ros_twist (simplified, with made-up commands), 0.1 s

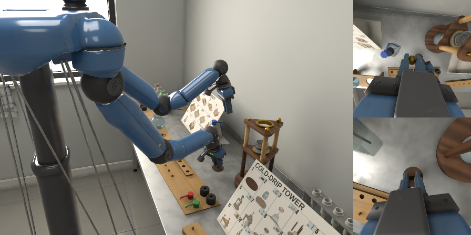R 616 93 72, 37 22 -90, 51 -86 0, 17. L 684 160 330, 27 -2 -96, -10 -100 0, 19. Base. Camera 53 -943 824, 29 87 -40, 95 -31 1

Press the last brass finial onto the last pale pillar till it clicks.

right_twist: {linear: {x: 0.000, y: 0.000, z: 0.000}, angular: {x: 0.00, y: 0.00, z: 0.00}}
right_gripper: {position: 0.000}
left_twist: {linear: {x: 0.083, y: -0.200, z: 0.078}, angular: {x: 0.05, y: 0.23, z: -0.23}}
left_gripper: {position: 0.000}
cmd_vel: {linear: {x: 0.000, y: 0.000}, angular: {z: 0.00}}
